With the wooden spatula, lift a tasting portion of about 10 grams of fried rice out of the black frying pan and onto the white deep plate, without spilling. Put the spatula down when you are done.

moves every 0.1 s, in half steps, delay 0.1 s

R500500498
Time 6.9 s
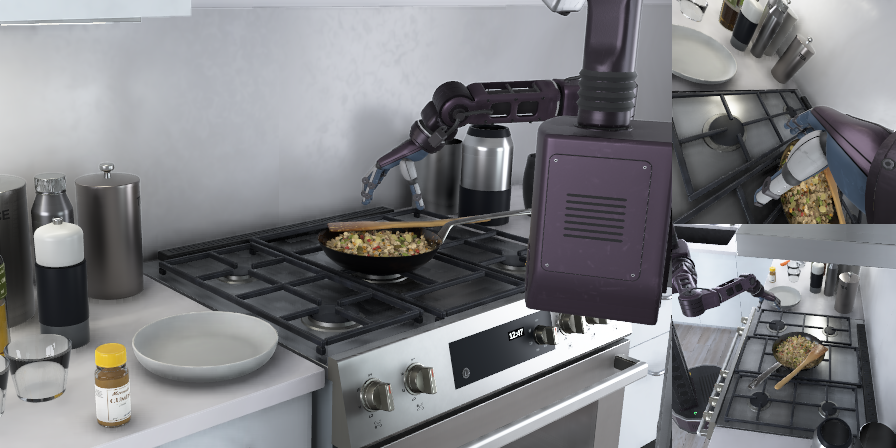C516 R526599630500600500406500534081t513490603i518589604m503590605r489590602l476588586e615553626

Rt506503501i500503499m500501500
Rt531522501i501508497m500508499r500503499
Rt548548489i503520488m500521494r499511496l498504498
Rt541569472i504526481m500528489r497523487l495508494
Rt508573461i504523481m500524486r496525483l492513489
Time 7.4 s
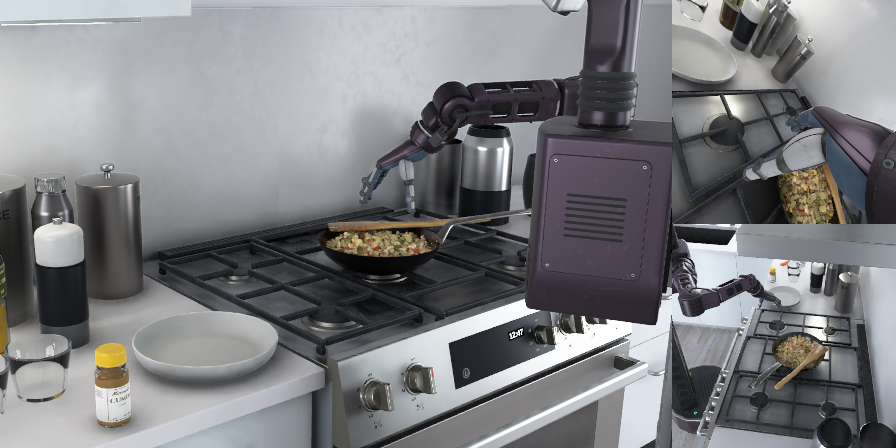C516 R526599630500600500406500534076t544510604i519597601m503600604r489594601l476589585e615553626

Rt488551470i502513487m500517487l492512488
Rt483526485i501505495m501508493r498509492l495505494
Ri500500499m501503498l498502498
Ri499485509m500490507r500498502
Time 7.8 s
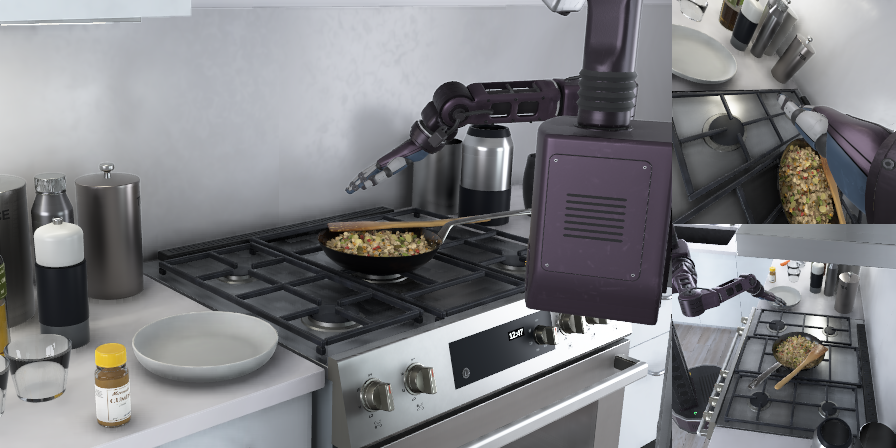C516 R526599630500600500406500534026t554583565i522617585m503626588r485619584l468600576e615553626

Rt501498501i498465510m500470513r502481512l501493504
Rt503496503i498457501m500454507r503460512l504476508
Rt504496502i499468494m500458497r503458504l505464503
Rr502469495l504470496
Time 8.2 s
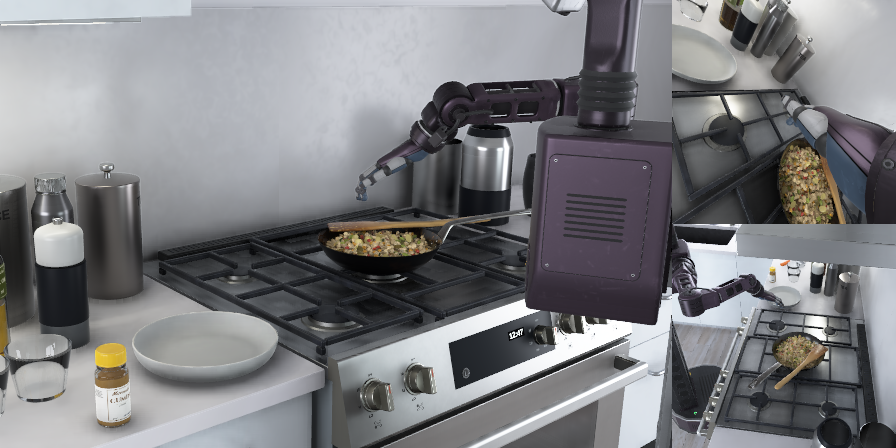C516 R526599630500600500406500534000t551583565i520582595m504595601r487599595l469589582e615553626

Rt502499500i500496497r501485495
Rt501499501m500498498r500493497
Rr500497498l501497498
R497498496
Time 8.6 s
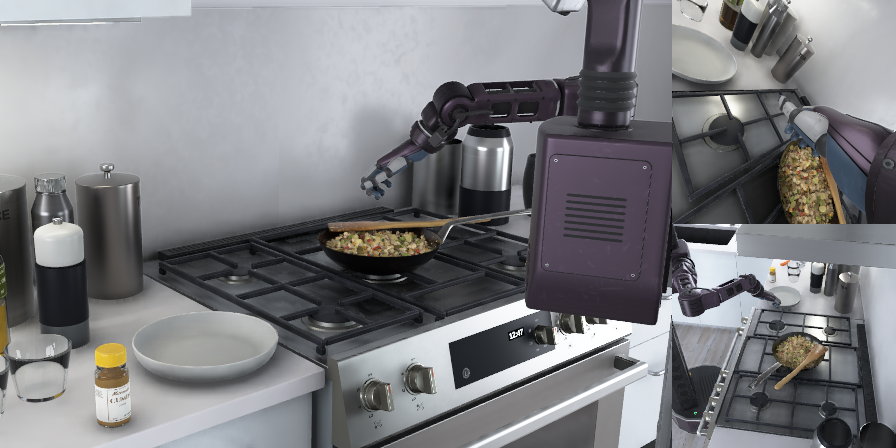C516 R526599630500600500406500534000t554581567i520568588m504571594r489567590l473559578e615553626

R495498493495504503500
R491498487485510505500
R486496480473516509500
R479494476462522514500
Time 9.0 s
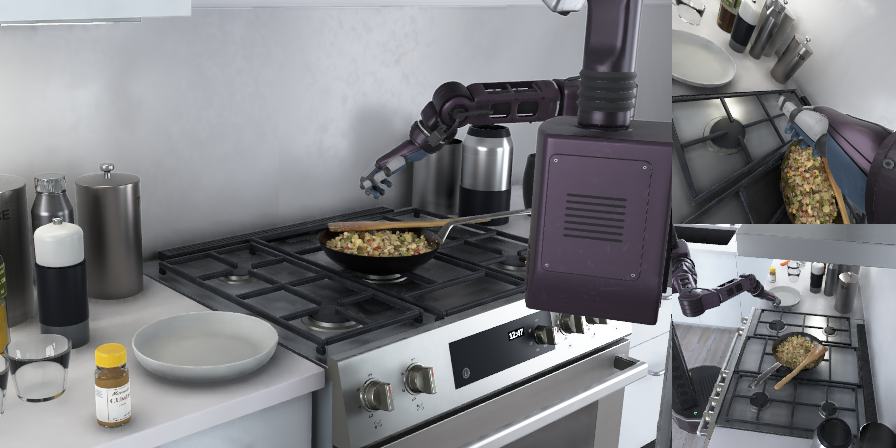C516 R525599629498600496407500537000t554580567i520568588m504571593r489566589l474557577e615553626

R474488471451530518500
R467482468439538520500
R461474469427544523500
R456464472417550523500e496498501
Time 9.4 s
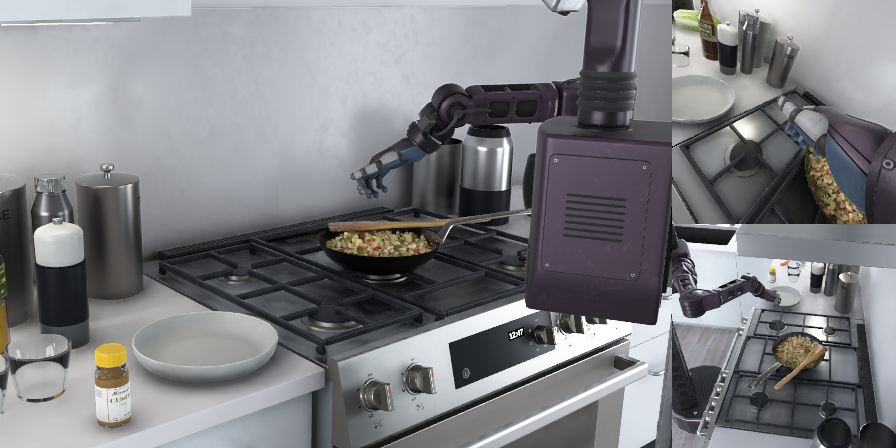C516 R520597623483592466416504554000t554580567i520568588m504571593r489566589l474557577e615555626

R453454481405558523500e498498500
R451444491396562523500e496500501
R451436510384568523500
R451432530374572521500
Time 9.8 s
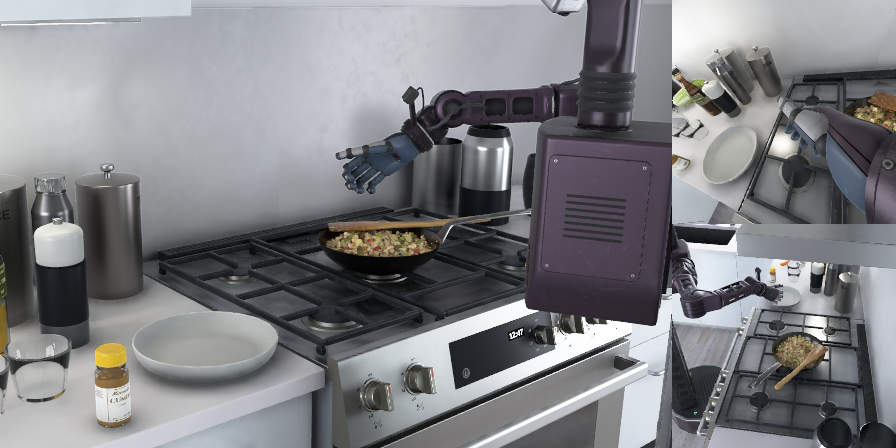C516 R510587618450553431437533571000t554580567i520568588m504571593r489566589l474557577e614555627

R455430552366572523500
R463434573360572522500
R474444595352574523500
R485460611346574527500
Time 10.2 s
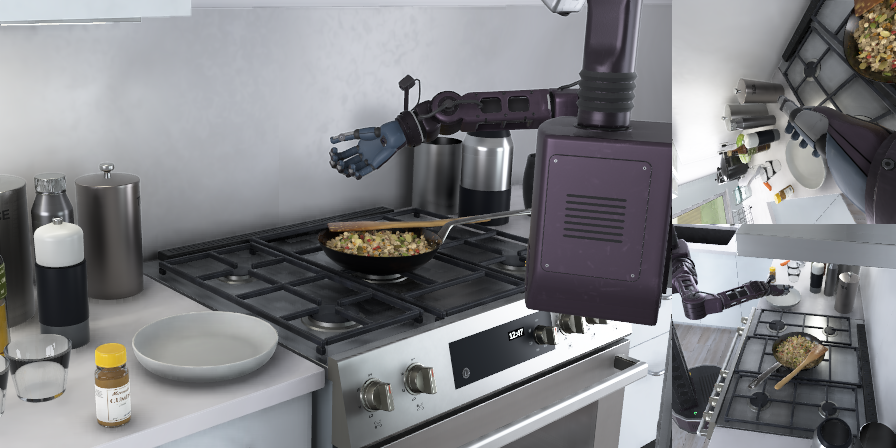C516 R501571629415482451458581542000t554580567i520568588m504571593r489566589l474557577e613557627

R500478624343572531500
R516498633340572536500
R532512640343574543500
R548528639349578550500e494510501
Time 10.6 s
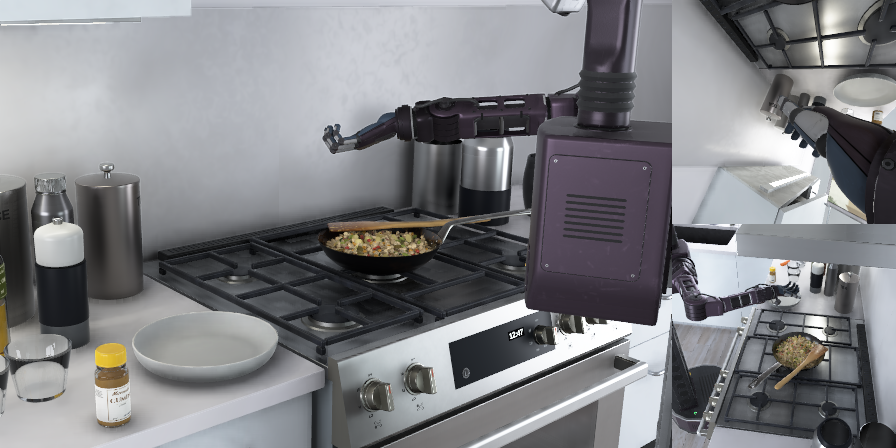C516 R501565656419454537443577472000t554580567i520568588m504571593r489566589l474557577e613559628

R563542634355580559500e494506501
R572556618364580564500
R578564597374580566500
R580572576383582568500
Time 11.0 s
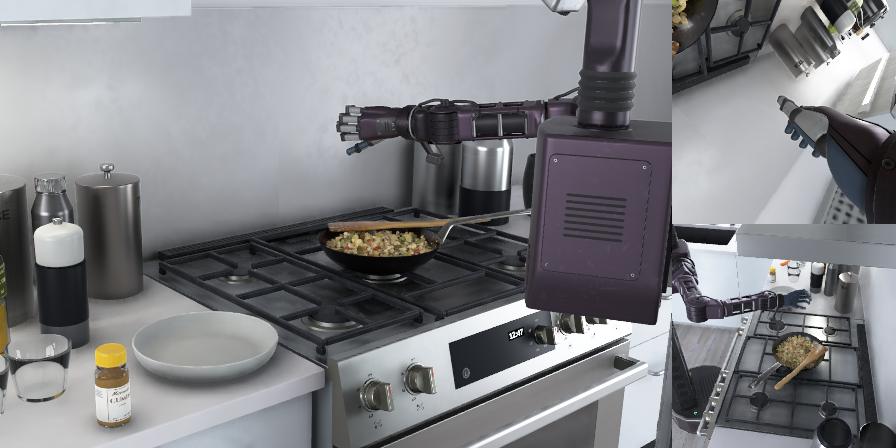C516 R514574685468503595406509468000t554580567i520568588m504571593r489566589l474557577e612561628

R578574556395582568500
R573572539409580563500
R568568525420578557500
R562564512431574552500
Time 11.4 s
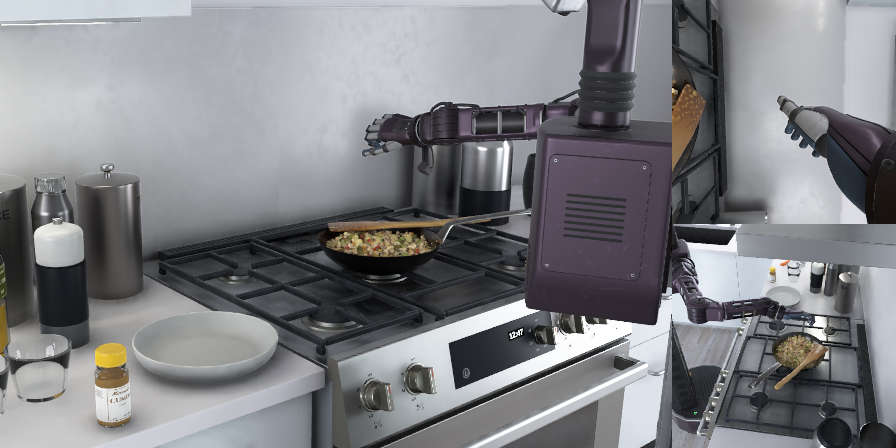C516 R531591698502565576414462534000t554580567i520568588m504571593r489566589l474557577e611562628

R554556504442570546500
R546548497449564541500
R537540493458556533500
R529532492468546525500
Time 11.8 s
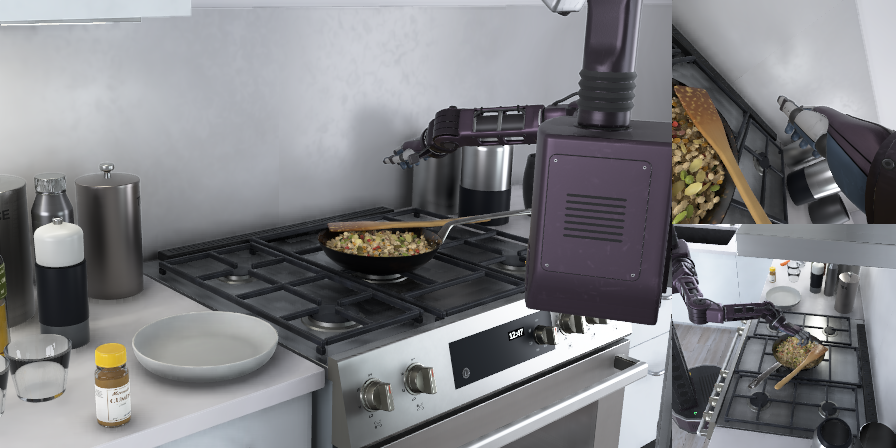C516 R543604698503592540457465583000t554580567i520568588m504571593r489566589l474557577e610563628

R523524491475536517500
R515516493484524511500
R509508494491514506500
R503502495496506503500
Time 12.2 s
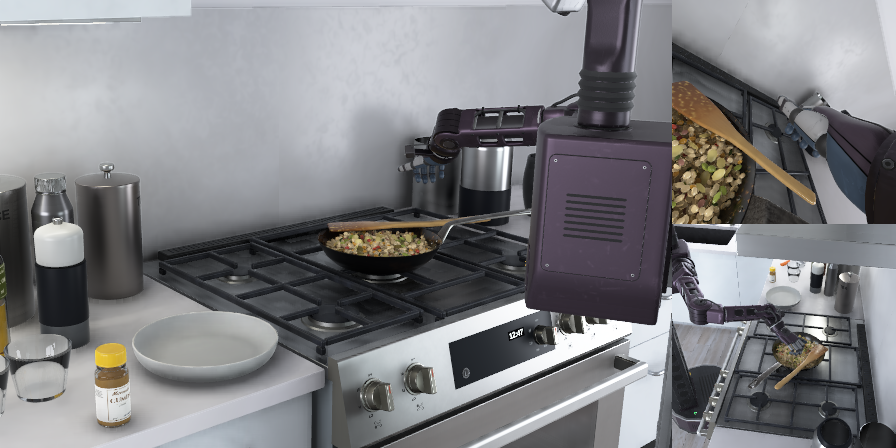C516 R547610697498598522485478596000t554580567i520568588m504571593r489566589l474557577e610564629

hold
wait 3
R499498496
hold
R499498496
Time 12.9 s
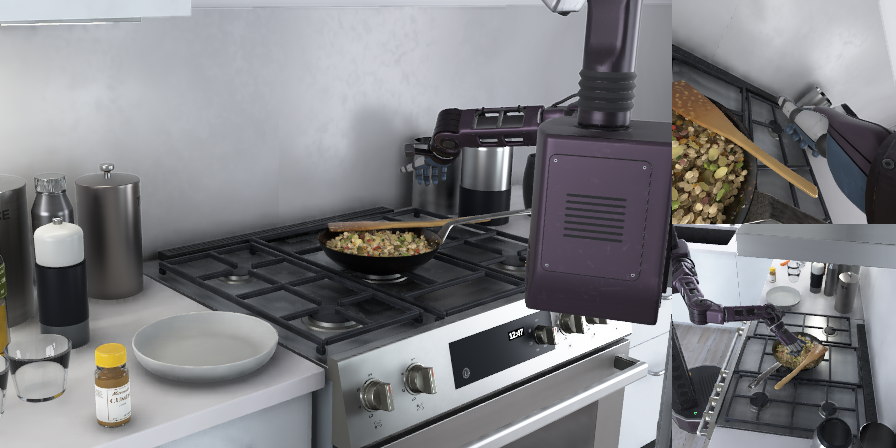C516 R548610696497598520488479597000t554580567i520568588m504571593r489566589l474557577e610564629

R499498496
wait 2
R505504503
R510508510
R520518520
R528526529
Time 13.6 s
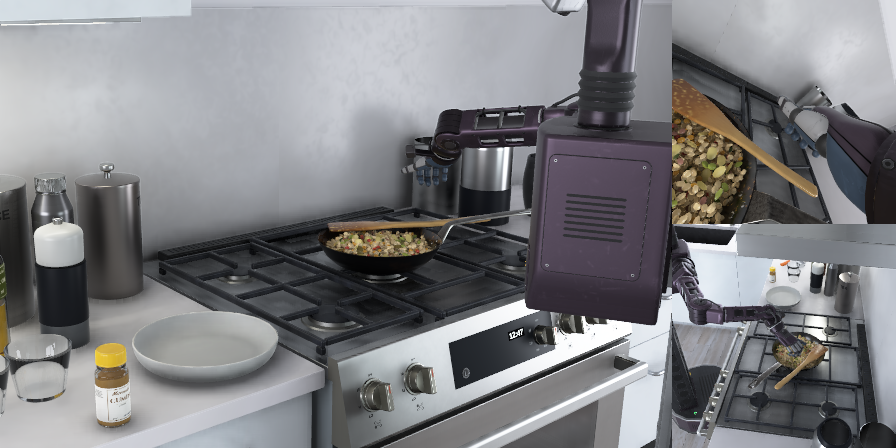C516 R549611697497598520487479597000t554580567i520568588m504571593r489566589l474557577e610564628

R536534540
R542540545
R541542543
R536542536
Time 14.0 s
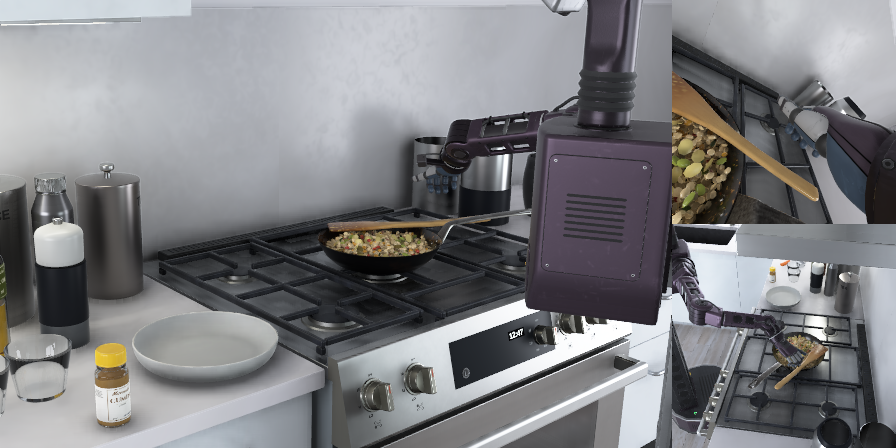C516 R556617705497598520487480597000t554580567i520568588m504571593r489566589l474557577e610565629

R528544527
R518546517
R509546506
R502546498
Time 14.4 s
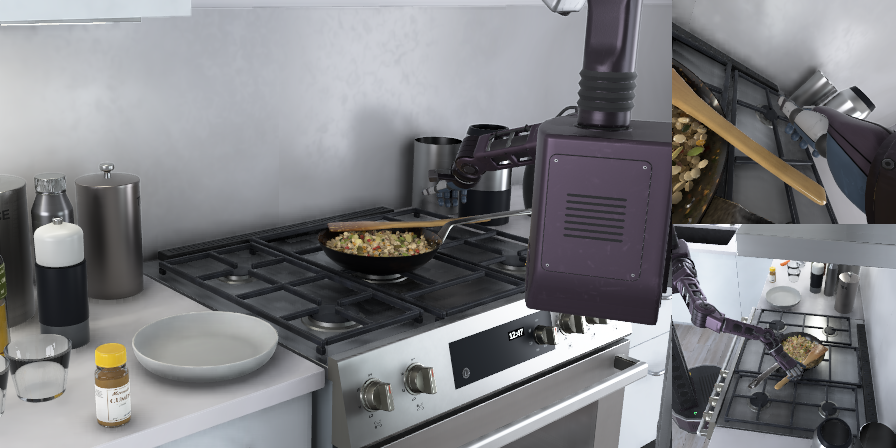C516 R562626711497598520487480597000t554580567i520568588m504571593r489566589l474557577e608569629

R500540492
R500536490
R502526487
R501518485
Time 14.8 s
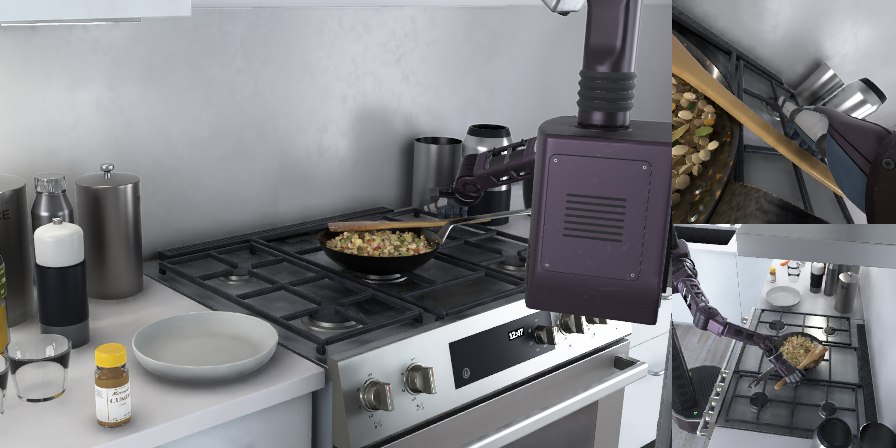C516 R562635710497598520487480597000t554580567i520568588m504571593r489566589l474557577e606573629

R502510487
R500504490
hold
hold
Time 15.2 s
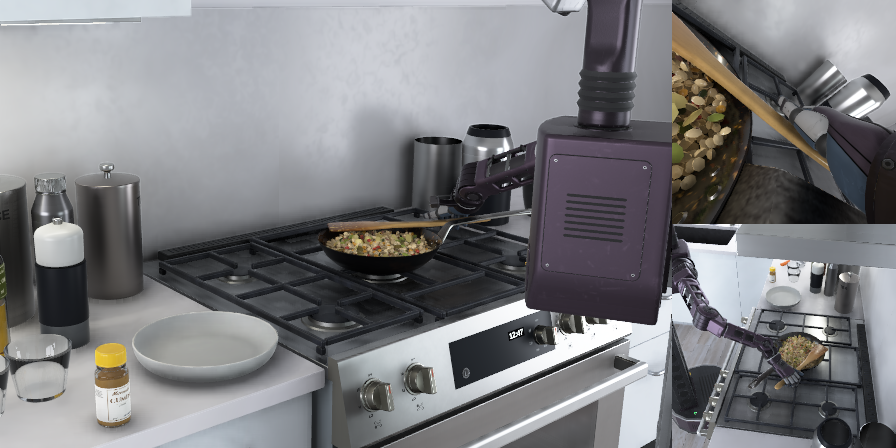C516 R562638709497598520487479597000t554580567i520568588m504571593r489566589l474557577e607573629

hold
Ri499489494m500488494r501489493l501491494
hold
Ri499490494m500488493r500489493l501492494
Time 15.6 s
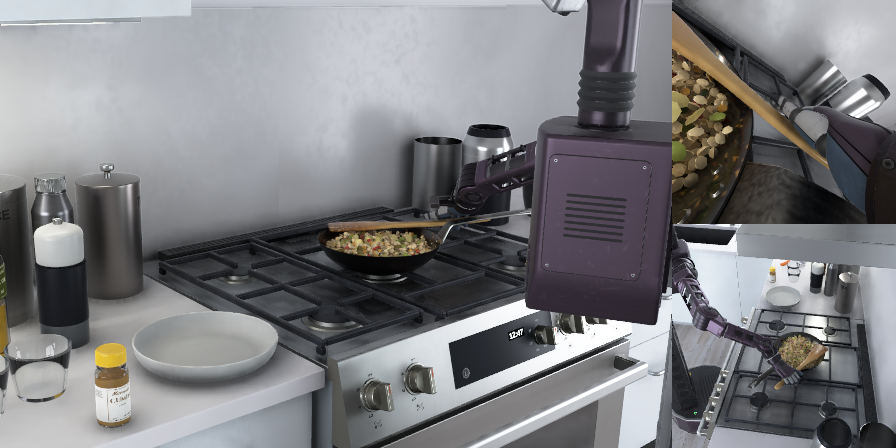C516 R562638709497598520487479597000t554580567i519561585m504564590r489559585l474552573e607573629

Ri500491493m500490492r500491492l501494493
Ri500492492m500491491r500492492l501494493
Ri500493492m500493491r500493491l500495493
Ri500495491m501494491r500495491l500496492
